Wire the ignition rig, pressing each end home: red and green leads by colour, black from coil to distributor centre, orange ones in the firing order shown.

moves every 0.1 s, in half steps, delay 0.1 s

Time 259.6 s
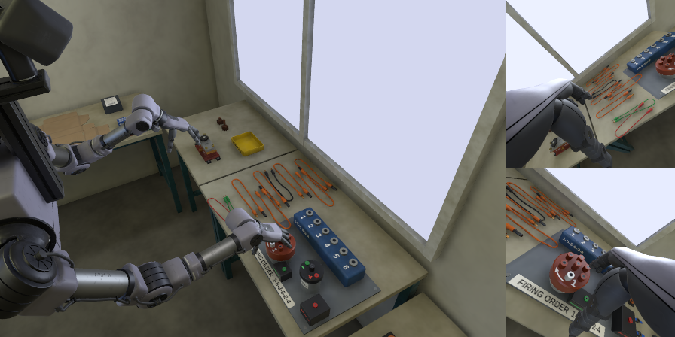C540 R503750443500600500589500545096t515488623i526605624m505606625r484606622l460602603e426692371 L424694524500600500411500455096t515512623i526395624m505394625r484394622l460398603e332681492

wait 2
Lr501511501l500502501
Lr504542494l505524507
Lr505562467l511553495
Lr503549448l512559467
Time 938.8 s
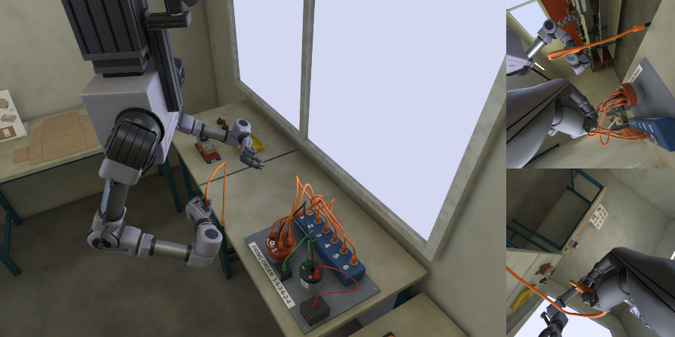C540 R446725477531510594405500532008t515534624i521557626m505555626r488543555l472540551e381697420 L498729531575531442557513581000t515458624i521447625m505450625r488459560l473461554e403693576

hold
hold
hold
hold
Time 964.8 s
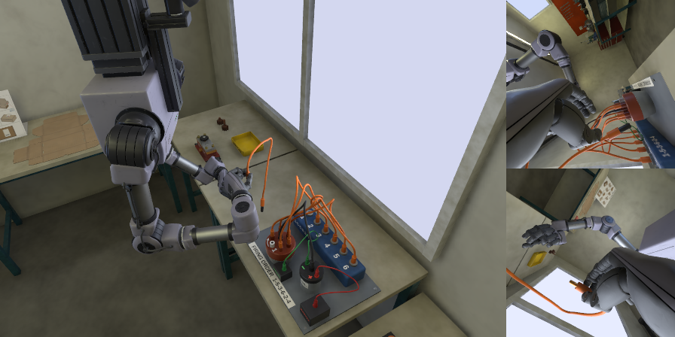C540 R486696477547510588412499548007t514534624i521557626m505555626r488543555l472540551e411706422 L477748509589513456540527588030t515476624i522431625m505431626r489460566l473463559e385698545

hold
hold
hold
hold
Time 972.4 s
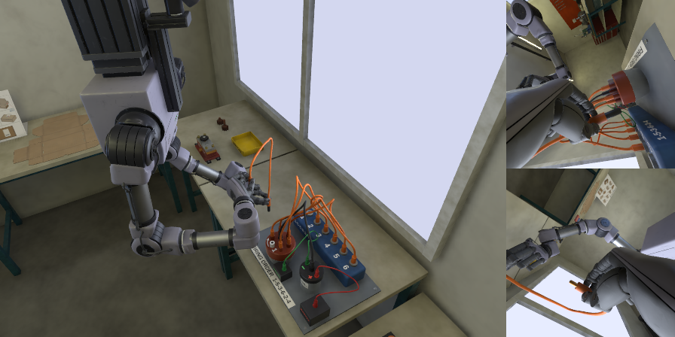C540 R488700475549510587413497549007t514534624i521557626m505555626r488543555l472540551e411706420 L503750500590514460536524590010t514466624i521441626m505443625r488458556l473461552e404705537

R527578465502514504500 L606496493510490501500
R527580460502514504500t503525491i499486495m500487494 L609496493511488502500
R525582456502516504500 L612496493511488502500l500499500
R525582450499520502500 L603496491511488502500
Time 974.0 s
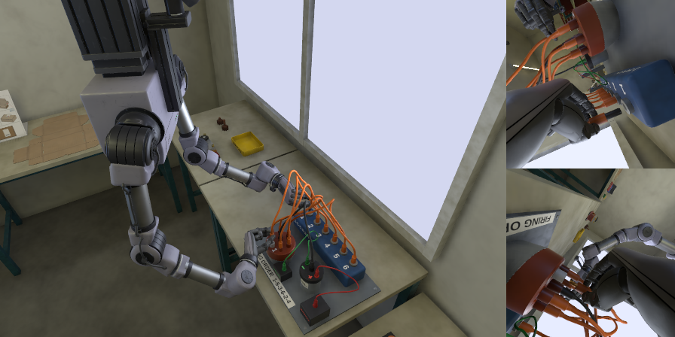C540 R504750454581507558442497581007t514533625i521557626m505555626r488543555l472540551e413706412 L546753498596524484516504599010t514466624i521441626m505443626r488457556l472460551e434706530

hold
hold
hold
R503500500
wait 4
R500502500
R500504500
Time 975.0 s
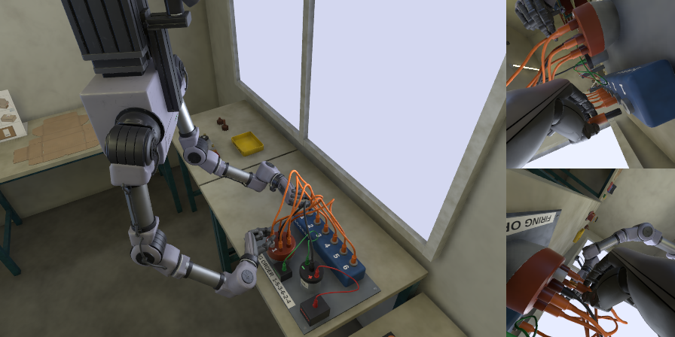C540 R505750454581507558442497581007t514533625i521557626m505555626r488543555l472540551e413706412 L546753498596524484516504599010t514466624i521441626m505443626r488457556l472460551e434706530

R500506500
R500508500
R498508499
R498508499
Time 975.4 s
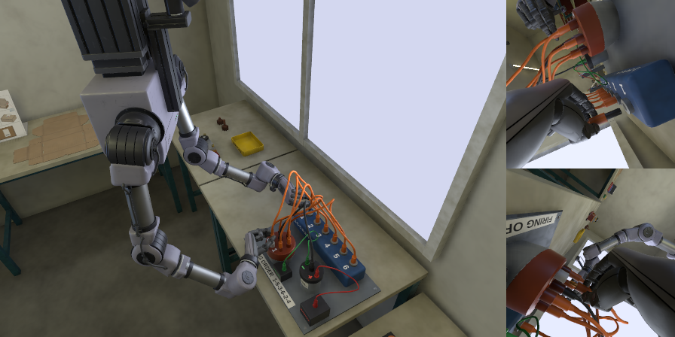C540 R505751454581507558442497581007t514533625i521557626m505555626r488543555l472540551e414706412 L546753498596524484516504599010t514466624i521441626m505443626r488457556l472460551e434706530

R500508500
R500508500
R500510500
R500510500
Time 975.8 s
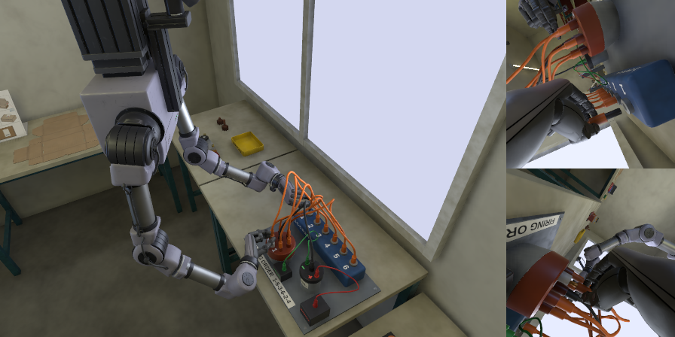C540 R504753454581507558442497581007t514533625i521557626m505555626r488543555l472540551e414706412 L546753498596524484516504599010t514466624i521441626m505443626r488457556l472460551e434706530

R500510500
R500510500
hold
R500504500
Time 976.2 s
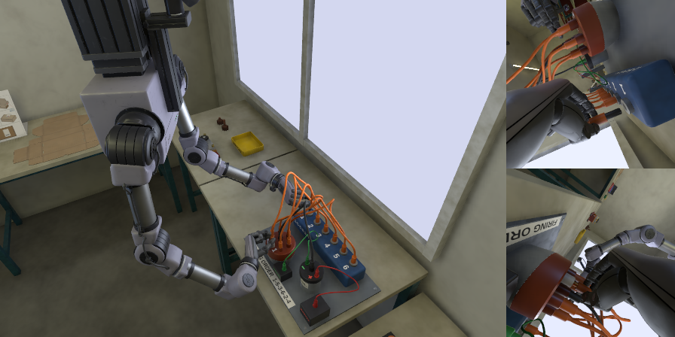C540 R504754454581506558442497581007t514534625i521557626m505555627r488543555l472540551e416706412 L546753498596524484516504599010t514466624i521441626m505443625r488457556l472460551e434706530

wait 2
Rt503523492i499487495m500488494r500499501l500500501
Rt502513496i500495497m500496496r500498504l500499504
Rt501501499i500504499m500505498r500498506l500499504
Rt501497500i501506500m500508499r500497507l501498506
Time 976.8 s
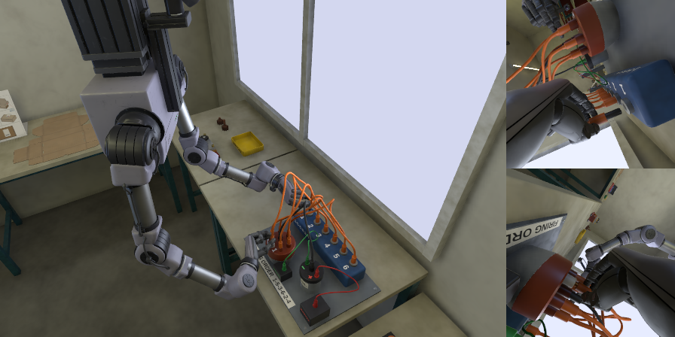C540 R504755454581507558442497581008t514533625i521557626m505555626r488542557l472540552e416706412 L546753498596524484516504599010t514466624i521441626m505443626r488457556l472460551e434706530

Rt501496500i501506500m500507500r500498507l500498506
Rm500505500l500499504
Ri500501500m500501500
Rr500501501
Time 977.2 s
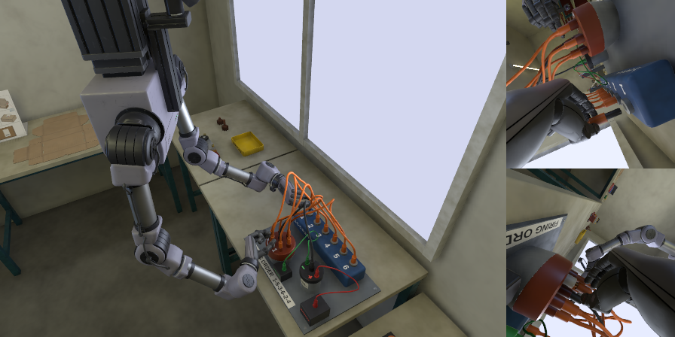C540 R504755454581507558442497581019t515530624i522564626m505564625r489539565l473537559e416706412 L546753498596524484516504599010t514466624i521441626m505443625r488457556l472460551e434706530

hold
R503502503
Rt500504500i500496500m500497500
R503500503t500505500i499494500m500495500
Rt500505500i499494500m500495500
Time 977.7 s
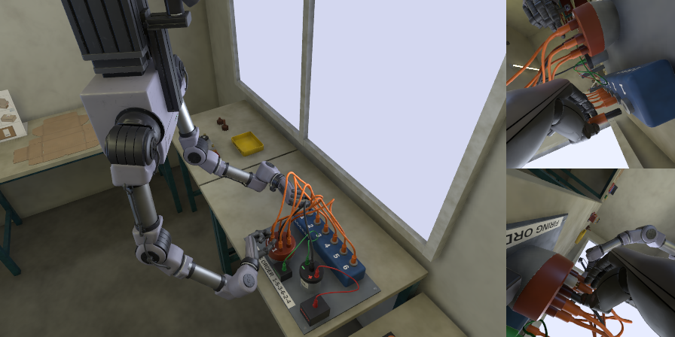C540 R505755454581507558442497581016t515532624i522562626m505562625r489540566l473537560e416706413 L546753498596524484516504599010t514466624i521441626m505443625r488457556l472460551e434706530

Rt500499500i499493500m500495500
Rt500499500i500498500m500494500
Rt501508498i500495498m500497499r500500499
Rt502522493i499491496m500494496r500500497l500500498
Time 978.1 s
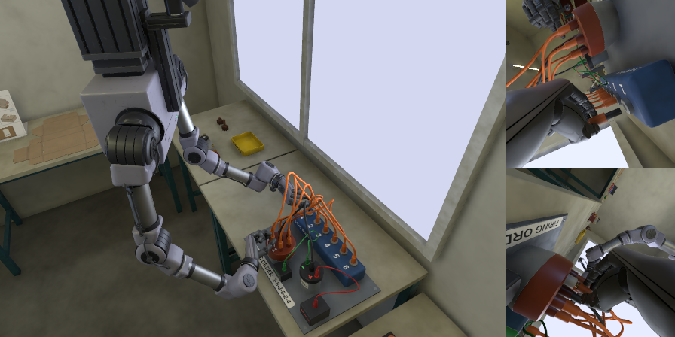C540 R505755454581507558442497581011t515531625i521557626m505556626r489540566l473537560e416706413 L546753498596524484516504599010t514466624i521441626m505443625r488457556l472460551e434706530

Rt503532487i499486494m500490494
Rt504532486i499484493m500488493r500500497l500500497
Rt504531486i499482493m500487493r500500497
Rm500486493r500500497l500500498
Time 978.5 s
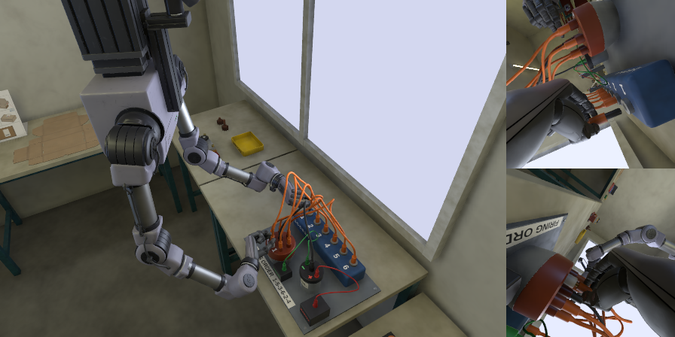C540 R505755454581507558442497581007t515535624i521558626m505557625r489540563l473537557e416706413 L546753498596524484516504599010t514466624i521441626m505443625r488457556l472460551e434706530

Rt504531486r500500497l500500498
Rr500500497l500500498
hold
Ri498481492r500501497l500501498
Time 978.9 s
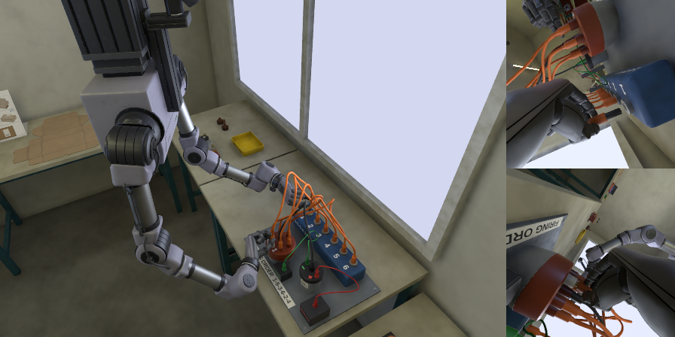C540 R505755454581507558442497581007t514535624i521558626m505557625r489540559l473537554e416706413 L546753498596524484516504599010t514466624i521441626m505443625r488457556l472460551e434706530

R502504501t506542477i498475488m500480488
R500508500t507544474i498474487m500479487l500501498
R501514498i498473487r500502499
R501518498499502502500t508544474m500478487l500501499
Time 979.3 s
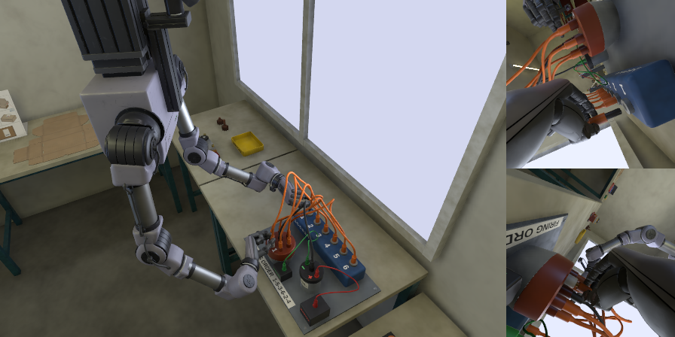C540 R505755454581506558442497581006t513536624i521558626m505557625r488541556l473539552e417706413 L546753498596524484516504599010t514466624i521441626m505443625r488457556l472460551e434706530

R501522498
R500524500
R501524498
hold
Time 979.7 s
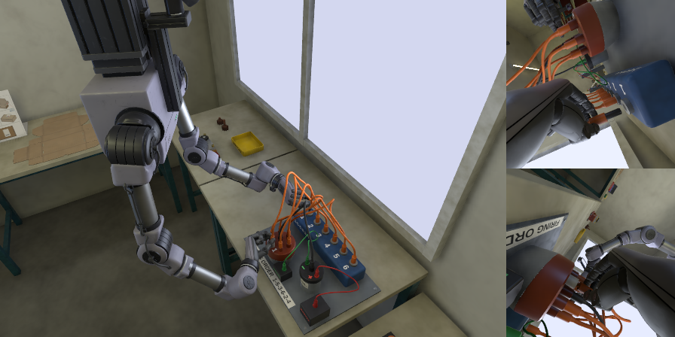C540 R505756454581505558442496581006t512537624i521558626m505558625r488543556l472539551e417706413 L546753498596524484516504599010t514466624i521441626m505443625r488457556l472460551e434706530

R501522498
R507514501t512539478i498476488m500478488l500501499
Rt512535482i498478490m500480490l500501500
Rt511530486i498481492m500483491r500499501
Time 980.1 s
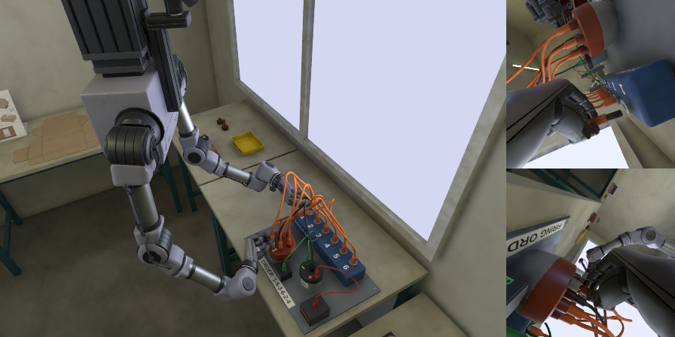C540 R504758453581506558442496581000t507542622i521555625m505557626r488543556l472540551e418706413 L546753498596524484516504599010t513467624i521443625m505443625r488457556l472460551e434706530

Rt510519492i499488495m500487493r500499502l500499501
Rt506509497i500495498m500490495r500499502l500499502
R517498502t506503499i500498499m500493496r500499502
Rt505498502i500501501m500495498r500499503l500499502
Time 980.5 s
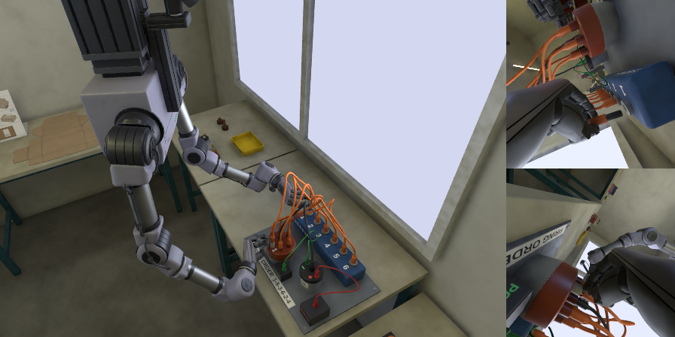C540 R503759453581507558442496582000t511549620i521548623m505556625r488542558l472539553e417706413 L545753498596524484516505599010t513467624i521443625m505443625r488457556l472460551e434706530

R510498501500500500500t505494503i500502501m500496498r500499503l500499502
R495500496t505495503m500495498r500499503l500499503
R490498494t504494503i500501500m500496498
R488494492t504489503i501506501m500502499r500500503l500500502
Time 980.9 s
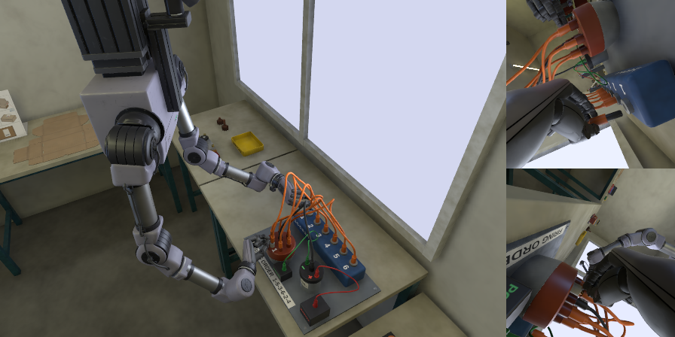C540 R502759453581507558442496581000t511547621i521551624m505556626r489540561l473538556e417706412 L546753498596524484516504599010t513467624i521443625m505443625r488457556l472460551e434706530

R491488495500502500500t504484503i501514501m500508500r500500504l500500503
R498480499497508500500t503484502i501514501m500510501l500499503
R504476501494512500500
R507474504492514501500m500503500
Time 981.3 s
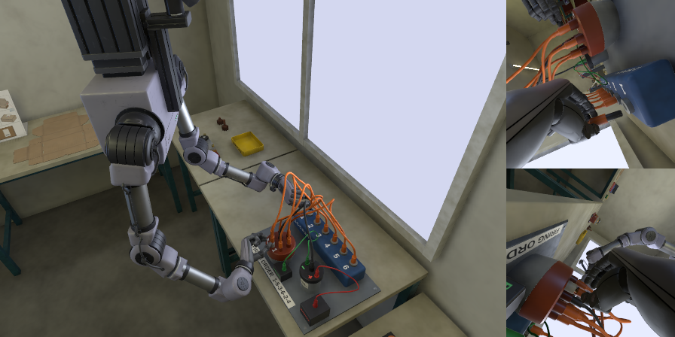C540 R501756452583508555445497583019t515530624i522564625m505564626r489540565l473538559e412706411 L546753498596524484516504599010t513467624i521443625m505443625r488457556l472460551e434706530

R507478504494512500500
R506488502
hold
R503500500
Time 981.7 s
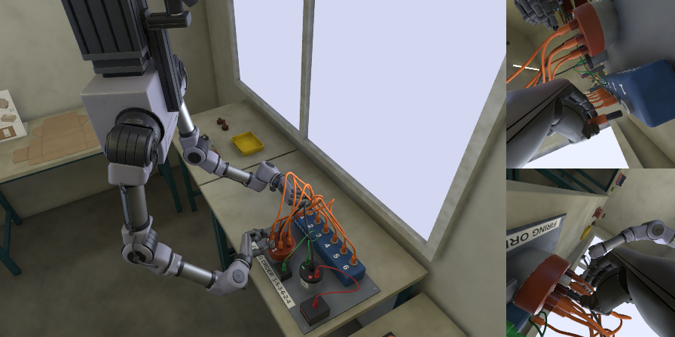C540 R502753452586510549450500587024t515528624i522566626m505566625r489540566l473537559e407705412 L546753498596524484516504599010t513467624i521443625m505443625r488457556l472460551e434706530

hold
hold
hold
R506500505
R511500509
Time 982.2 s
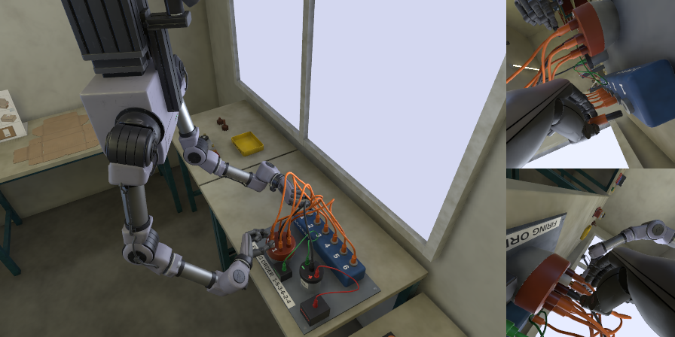C540 R502753452586510550450500587024t515528624i522566626m505566625r489540566l473537559e407705412 L546753498596524484516504599010t513467624i521443625m505443625r488457556l472460551e434706530

R515498510
R513500509
R509500505
hold
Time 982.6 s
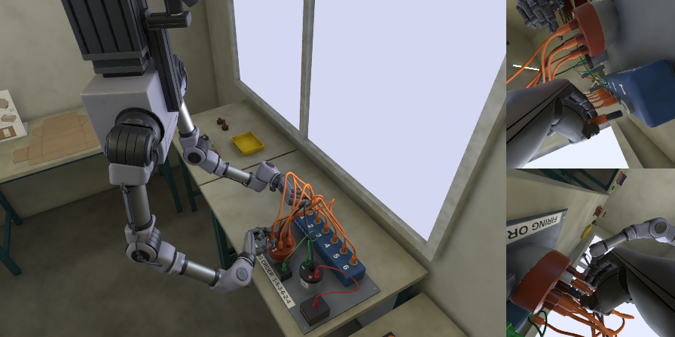C540 R505753454586510550450500587024t515528624i522566626m505566625r489540566l473537559e409706414 L546753498596524484516504599010t513467624i521443625m505443625r488457556l472460551e434706530

R500500500
Rt500504500i500495500m500496500
Rt500505500i499494500m500495500
Rt500505500i499493500m500495500
Rt500504500i499493500m500495500
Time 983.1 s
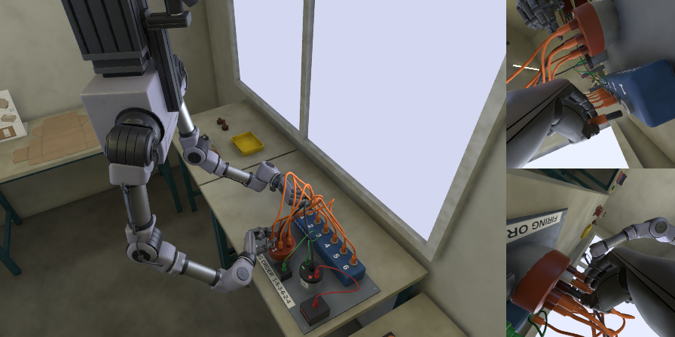C540 R505753454586510550450500587015t515531624i522561626m505562625r489540566l473537559e409706414 L546753498596524484516504599010t513467624i521443625m505443625r488457556l472460551e434706530

Rt500504500m500495500
Rt499500500i500499499m500495500
Rm500494500
Rm500494500
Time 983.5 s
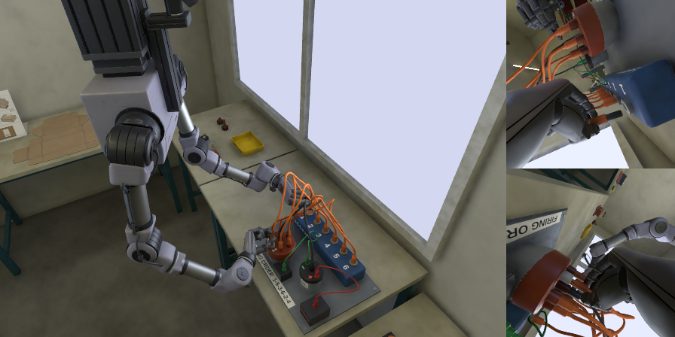C540 R505753454586510550450500587011t515532625i522559626m505556626r489540566l473537559e409706414 L546753498596524484516504599010t513467624i521443625m505443625r488457556l472460551e434706530

Rm500494500
Rm500493499
Rt501507498i500497499m500496497
Rt502520494i499491497m500491494r500500498l500501498
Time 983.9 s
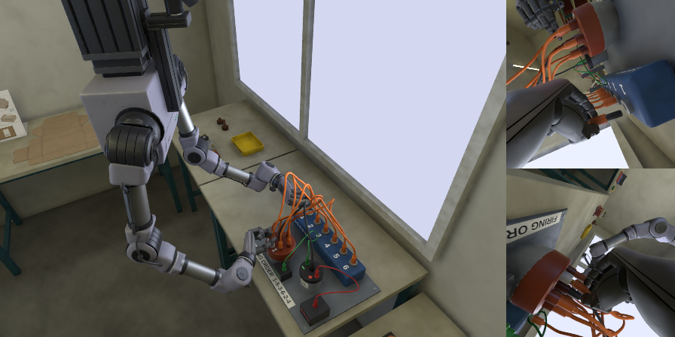C540 R505753454586510550450500587010t514531625i521559625m505552627r489540566l473537559e409706414 L546753498596524484516504599010t513467624i521443625m505443625r488457556l472460551e434706530

Rt504530488i499486495m500486491r500500497l500500497
Rt505532486i499485494m500483491r500500497
Rr500500497l500500498
Rr500500497l500500498
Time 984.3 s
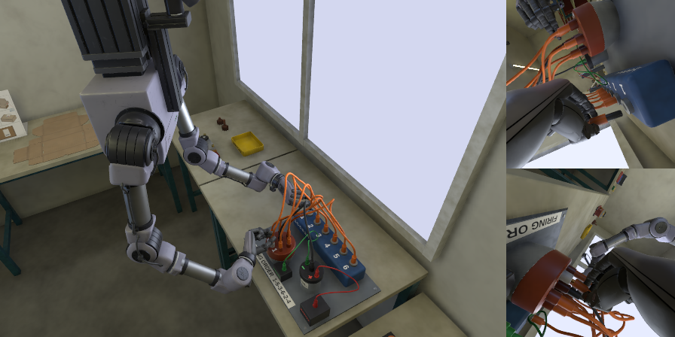C540 R505753454586510550450500587005t514534624i521556625m505553626r489540563l473537557e409706414 L546753498596524484516504599010t513467624i521443625m505443625r488457556l472460551e434706530

Rl500500498
Ri499485494r500501497l500500498
Rt505532486l500501498
hold
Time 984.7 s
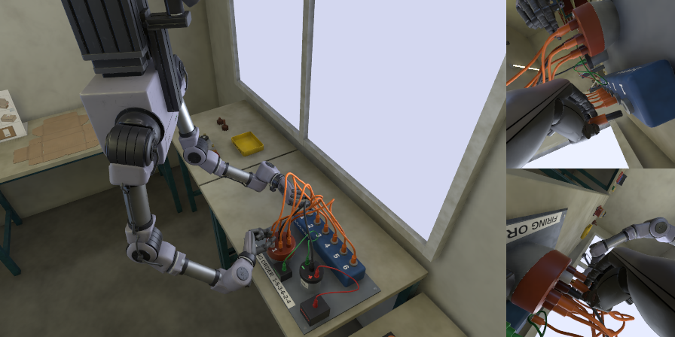C540 R505753454586510550450500587005t514534624i521556625m505553626r488541559l473538554e409706414 L546753498596524484516504599010t513467624i521443625m505443625r488457556l472460551e434706530

Rm500482490r500501498l500501498
R501504498t507543476i498478490m500476485
R503508497t508546472i498476488m500474483l500501499
R501514496t509547472r500501499l500501499
R501518496l500501499
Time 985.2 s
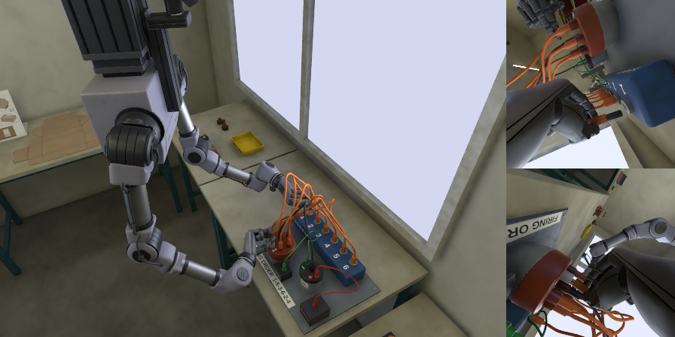C540 R505753454586509550450500587004t513535624i521556625m505553626r488542556l472539552e410706414 L546753498596524484516504599010t513467624i521443625m505443625r488457556l472460551e434706530

R498522496i498475488m500473483
R498524496t509547471
Ri498474487
R497524497
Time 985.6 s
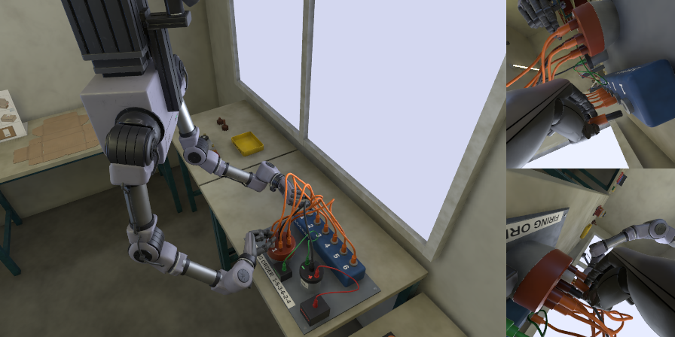C540 R506753454586508550450500587004t513536624i521557626m505553626r488543556l472540551e411706414 L546753498596524484516504599010t513467624i521443625m505443625r488457556l472460551e434706530

R497526497
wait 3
R496524499
R494526500
R493526502
hold
hold
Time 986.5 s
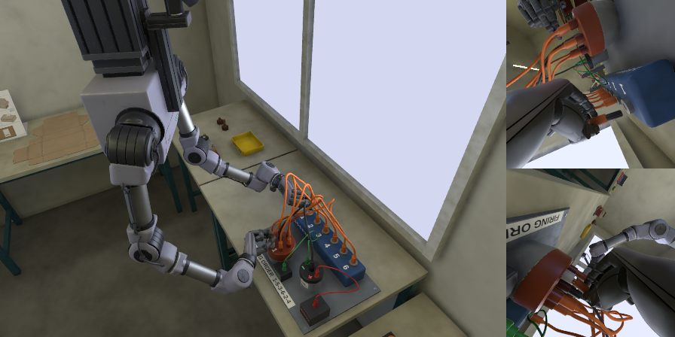C540 R506753454586507550450500587004t513536624i521557626m505553627r488543556l472540551e410706414 L546753498596524484516505599010t513467624i521443625m505443625r488457556l472460551e434706530

hold
R493526499
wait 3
R493528499
R492530501
R490532499
hold
hold
